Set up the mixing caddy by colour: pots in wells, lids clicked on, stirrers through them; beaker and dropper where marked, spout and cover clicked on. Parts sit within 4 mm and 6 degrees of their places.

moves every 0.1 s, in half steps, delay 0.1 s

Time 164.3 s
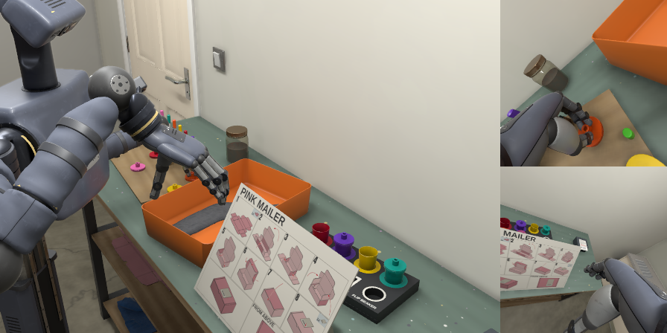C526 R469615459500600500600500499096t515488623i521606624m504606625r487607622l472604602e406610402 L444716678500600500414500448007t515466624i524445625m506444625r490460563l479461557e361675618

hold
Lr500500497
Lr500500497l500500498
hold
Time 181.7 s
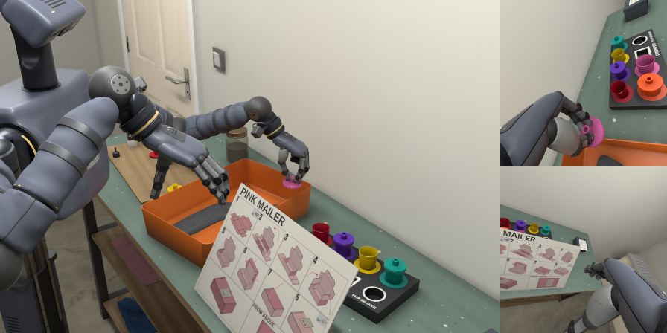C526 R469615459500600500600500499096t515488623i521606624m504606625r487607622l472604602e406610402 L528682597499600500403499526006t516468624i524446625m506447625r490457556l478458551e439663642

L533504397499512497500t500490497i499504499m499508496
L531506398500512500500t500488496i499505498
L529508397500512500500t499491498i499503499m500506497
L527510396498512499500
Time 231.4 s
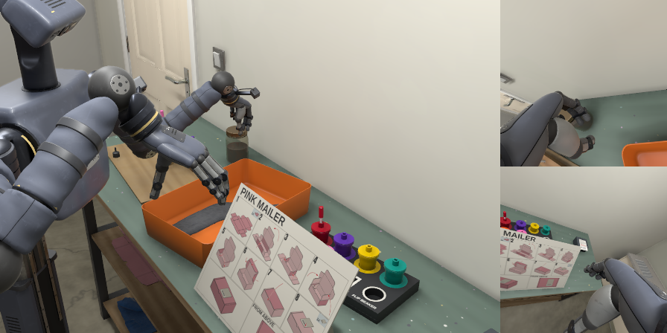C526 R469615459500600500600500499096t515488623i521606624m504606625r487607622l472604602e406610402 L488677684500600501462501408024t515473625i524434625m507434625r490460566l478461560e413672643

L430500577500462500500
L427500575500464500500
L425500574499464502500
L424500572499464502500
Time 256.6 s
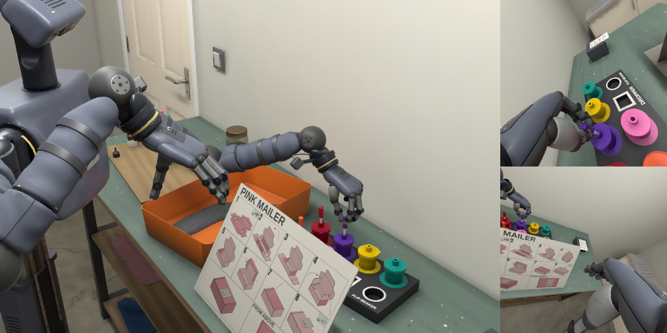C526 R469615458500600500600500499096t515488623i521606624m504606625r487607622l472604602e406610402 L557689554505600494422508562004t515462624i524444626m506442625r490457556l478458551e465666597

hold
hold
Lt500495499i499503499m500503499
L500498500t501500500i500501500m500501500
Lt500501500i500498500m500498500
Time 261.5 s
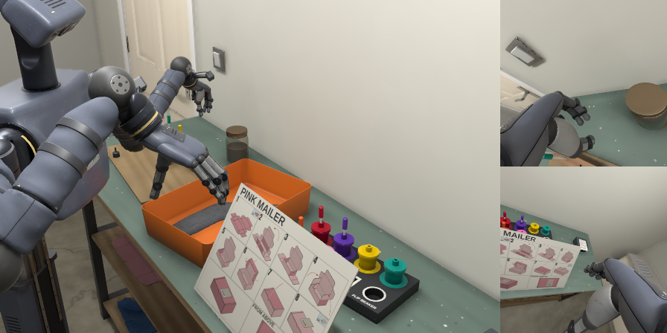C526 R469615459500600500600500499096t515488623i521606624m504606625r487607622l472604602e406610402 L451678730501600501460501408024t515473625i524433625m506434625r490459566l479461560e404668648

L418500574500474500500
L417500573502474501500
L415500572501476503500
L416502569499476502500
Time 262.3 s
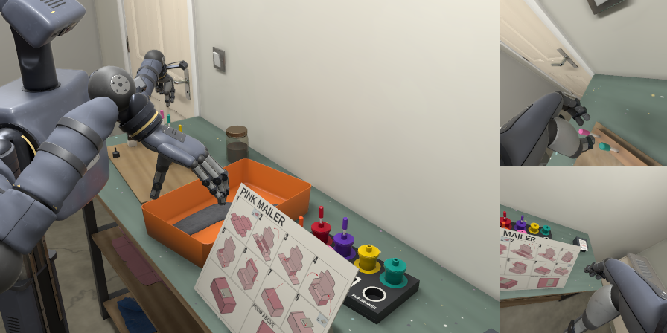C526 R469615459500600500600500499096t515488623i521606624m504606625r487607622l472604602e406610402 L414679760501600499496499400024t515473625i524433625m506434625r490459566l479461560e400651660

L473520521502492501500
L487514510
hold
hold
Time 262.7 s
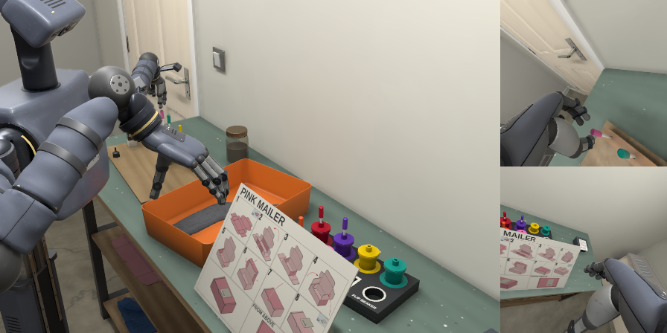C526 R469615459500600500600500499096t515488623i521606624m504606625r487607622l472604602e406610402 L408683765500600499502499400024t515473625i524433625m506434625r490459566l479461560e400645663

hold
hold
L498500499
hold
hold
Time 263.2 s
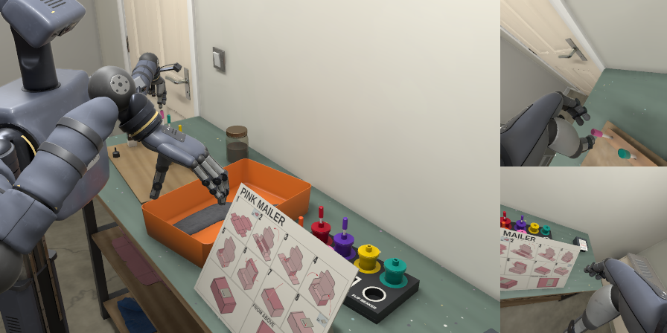C526 R469615459500600500600500499096t515488623i521606624m504606625r487607622l472604602e406610402 L407683765500600500502500400024t515473625i524433625m506434625r490459566l479461560e399646662

hold
L500512500
L500526500
L500534500
L500532500t500495499i500502500m500504500
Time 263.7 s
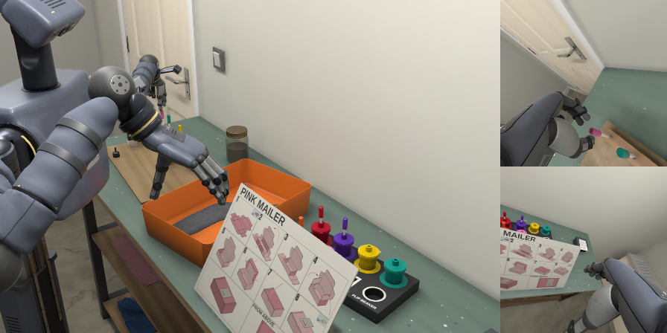C526 R469615458500600500600500499096t515488623i521606624m504606625r487607622l472604602e406610402 L407685765500600500502500400024t515473625i524433625m506434625r490459566l479461560e399646662

L500526500t500494499i500503500m500505500
L498518499t500494500
L498510499i500503500m500505500
Lt500497500i500503500m500505500
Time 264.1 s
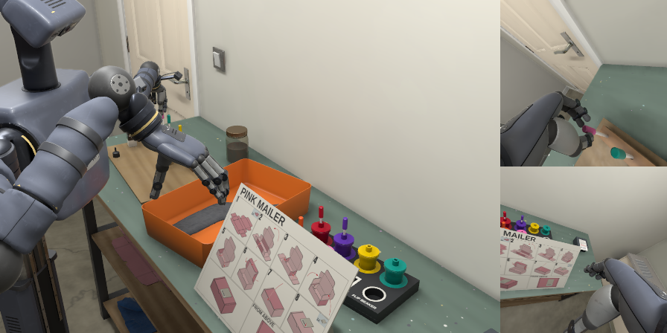C526 R469615459500600500600500499096t515488623i521606624m504606625r487607622l472604602e406610402 L407691765500600500502500400016t515468624i524436625m506438625r490459566l479461560e400647662

Lt500496500i500503501m500505500
Lt500495500i500503501m500505500
Li500504500m500505500
Li500506500m500505500
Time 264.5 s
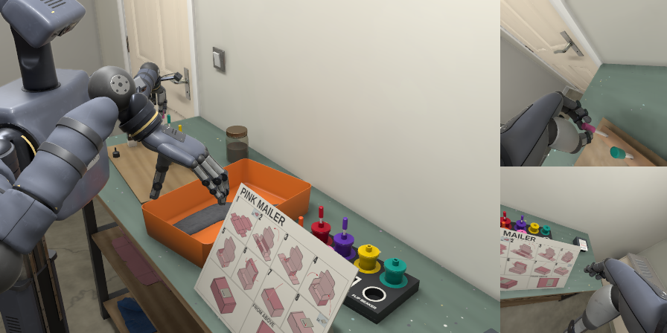C526 R469615459500600500600500499096t515488623i521606624m504606625r487607622l472604602e406610402 L407691765500600500502500400008t515464625i524439626m506444625r490459566l479461560e400647662

Lt500498499i500502499m500501499
Lt501493498i499503499m500501499r500500499l500500499
Lt501488496i499504498m500503498r500500497l500500497
Lt501487496i499506498m500505498l501500497
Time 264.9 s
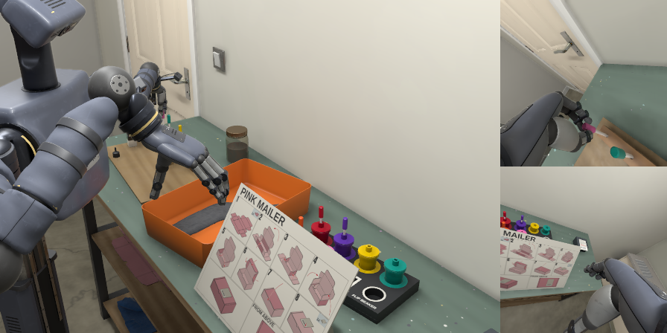C526 R469615458500600500600500499096t515488623i521606624m504606625r487607622l472604602e406610402 L407691765500600500502500400005t515464625i524441626m506446625r490459566l479461559e400647662

L500496500t501492497i499504498m500503498r500500497
L500474500i499505498r500500497l501499497
L500446500
L500420500m500502499r500500497
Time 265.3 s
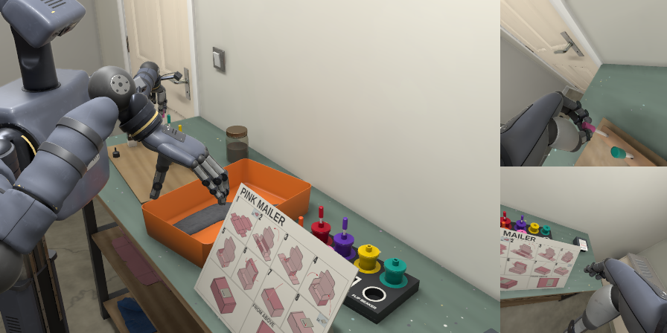C526 R469615459500600500600500499096t515488623i521606624m504606625r487607622l472604602e406610402 L407689765500600500502500400003t515462624i524440625m506447625r490459562l479461556e400647662

L501402498r500500497l500500498
L503392497500504500500
L508394492500508500500
L525404476500514500500r499499498l500499499
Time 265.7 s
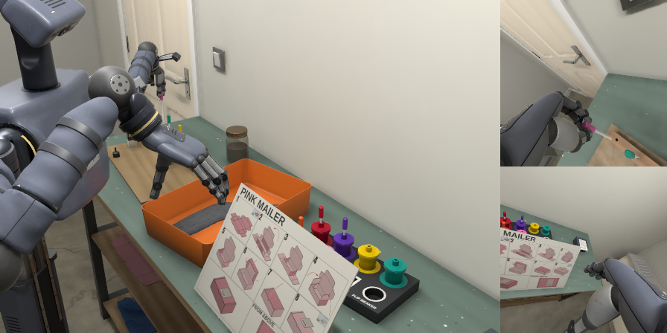C526 R469615459500600500600500499096t515488623i521606624m504606625r487607622l472604602e406610402 L407669765500600500501500400003t515462624i524440625m506446625r490459559l479460553e399641664

L543420455499520502500
L559446438499522502500
L570468428500524500500t501491497i498506498r500499499l500499499
L575486421498524499500t501490497i498507498m500503499
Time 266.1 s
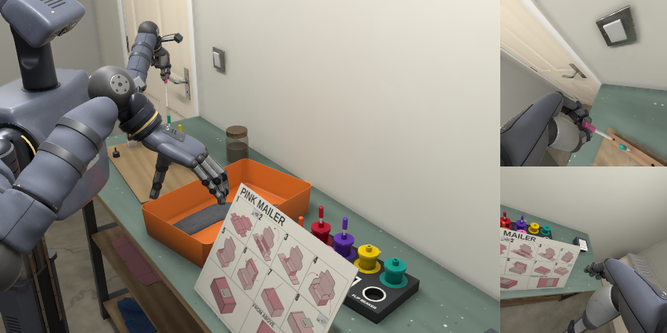C526 R469615459500600500600500499096t515488623i521606624m504606625r487607622l472604602e406610402 L416652756499600501488501401003t515462624i524440625m506446625r490459557l479459552e399642664

L576496419498526499500r500499499
L574500419498526499500r500499499e500540480
L572502418498526499500e499534482
L573504416498528499500e503532482
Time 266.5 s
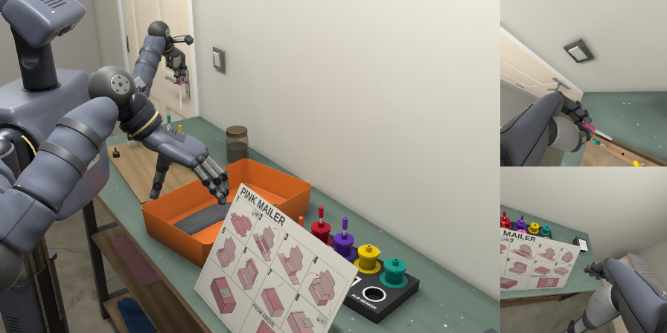C526 R469615459500600500600500499096t515488623i521606624m504606625r487607622l472604602e406610402 L432650739499600501470501405003t515461624i524440626m506447625r490458556l478458551e400651660

L573502416499528497500e508528482
L571502415499528497500
L569502414498528499500
L570502413498530499500
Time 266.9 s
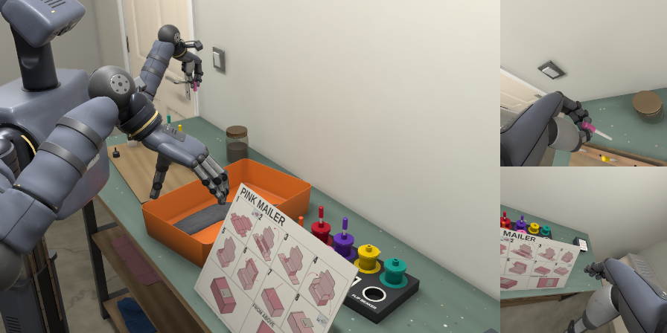C526 R469615459500600500600500499096t515488623i521606624m504606625r487607622l472604602e406610402 L448650721500600502451502413003t515461624i524440626m506447625r490457556l478458551e401658656

L568502412498530499500
L566502411498530499500
L566502411498530499500e509508495
L566500411499530497500e494496504
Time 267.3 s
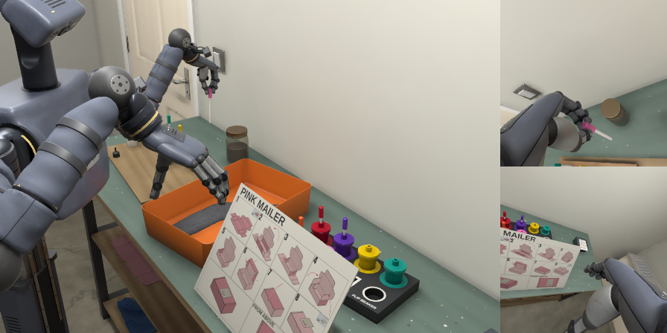C526 R469615459500600500600500499096t515488623i521606624m504606625r487607622l472604602e406610402 L462650702499600502433501426003t515461624i524440626m506447625r490457556l478458551e404661653

L565502410499532497500e506498502
L563502409496532498500e523504497
L564500408498532499500
L562500407499532497500
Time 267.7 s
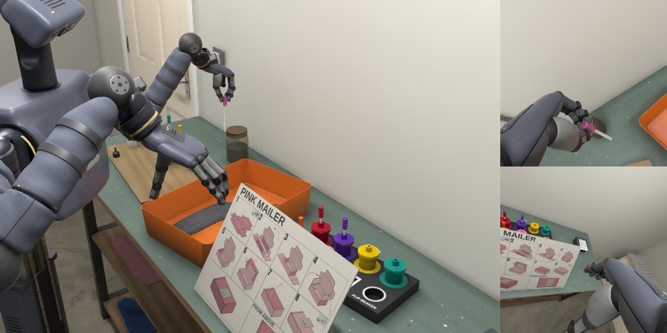C526 R469615459500600500600500499096t515488623i521606624m504606625r487607622l472604602e406610402 L476650683500600502418501443003t515461624i524440626m506447625r490457556l478458551e406661653

L559500408499530497500
L557500407498530499500
L555500406498530499500
L554500404498532499500
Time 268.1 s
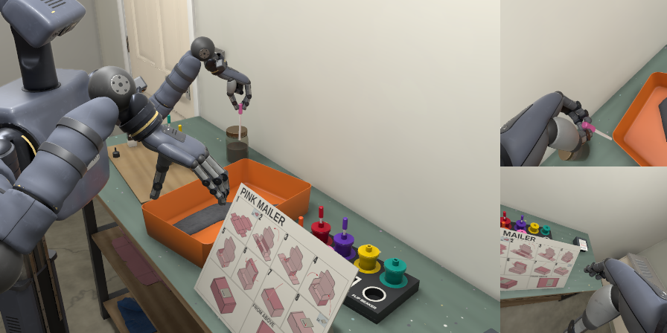C526 R469615458500600500600500499096t515488623i521606624m504606625r487607622l472604602e406610402 L489650662501600502407501464003t515461624i524440626m506447625r490457556l478458551e412660654

L554500404498532499500
L554500404499530497500
L552498403499530497500e536466513
L551498402499530497500e539458515
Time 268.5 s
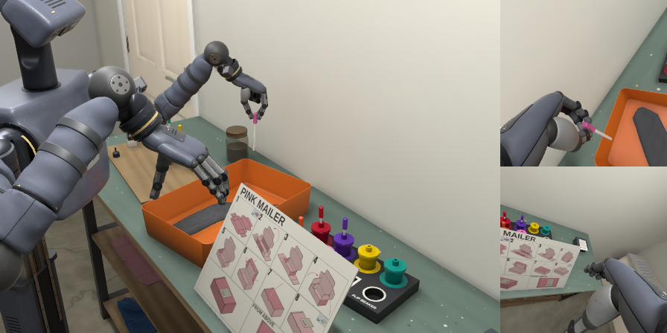C526 R469615459500600500600500499096t515488623i521606624m504606625r487607622l472604602e406610402 L501650642501600502401501486003t515461624i524440626m506447625r490457556l478458551e419655656

L551498402498530499500e544452514
L549500401496530498500
L549500401496530498500
L545500404496530498500
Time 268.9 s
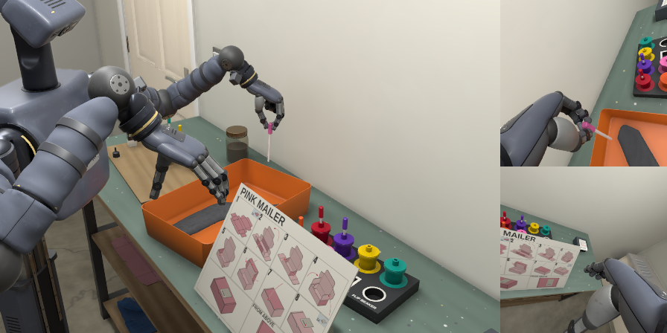C526 R469615459500600500600500499096t515488623i521606624m504606625r487607622l472604602e406610402 L511650620502600501400501509003t515461624i524440626m506447625r490457556l478458551e429644659

L541498409499526497500e563478479
L543500405497526497500e574520453
L543500399496528498500
L542502396498528499500
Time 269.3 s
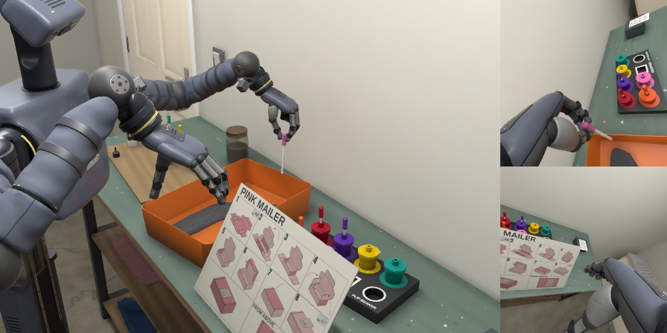C526 R469615459500600500600500499096t515488623i521606624m504606625r487607622l472604602e406610402 L521650600502600500405502530003t515461624i524440626m506447625r490457556l478458551e443639654

L541504398499528497500t500494498i499506498m500501499
L538506397499526497500
L535508398499526497500t500493498m500502499
L534512399499526497500t501491497i499507498
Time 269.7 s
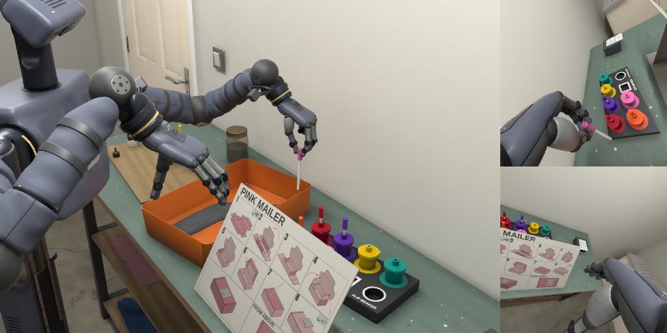C526 R469615458500600500600500499096t515488623i521606624m504606625r487607622l472604602e406610402 L530651577502600499413502549003t515462624i524440625m506446625r490457556l478458551e460645638

L534518399500524500500t501490497m499503499
L532524400500522500500
L530532404498522499500i498507498
L523540421499520497500i498508497m500503499
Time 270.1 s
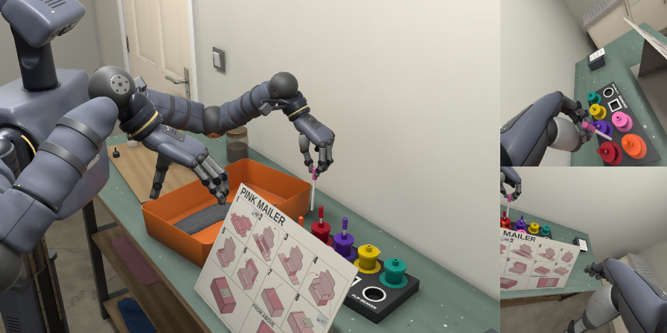C526 R469615459500600500600500499096t515488623i521606624m504606625r487607622l472604602e406610402 L537655555502600499423502564002t515461624i525440626m506447625r490457556l478458551e470647621

L517546440499516497500
L509544465498512499500
L504538485498508499500t502494498i498507498m501500500
L502524496
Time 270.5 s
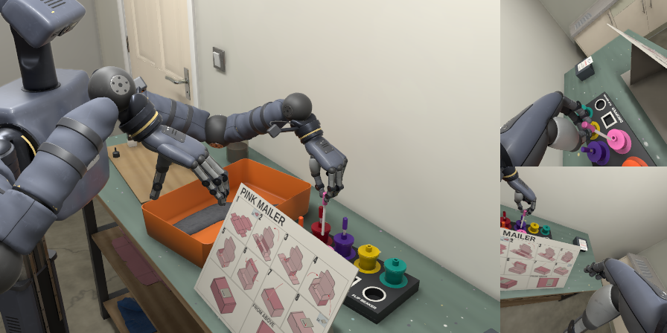C526 R469615458500600500600500499096t515488623i521606624m504606625r487607622l472604602e406610402 L541664541502600498432503574002t515461624i524441625m506448624r490457556l478458551e473650611

L500510500
Lt501493498
hold
hold
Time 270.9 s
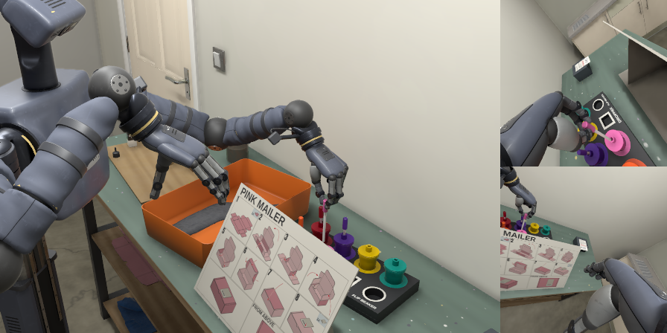C526 R469615459500600500600500499096t515488623i521606624m504606625r487607622l472604602e406610402 L542668540503600498434504575002t515461624i524440626m507448624r490457556l478458551e473651610

hold
hold
L501500503
hold
hold
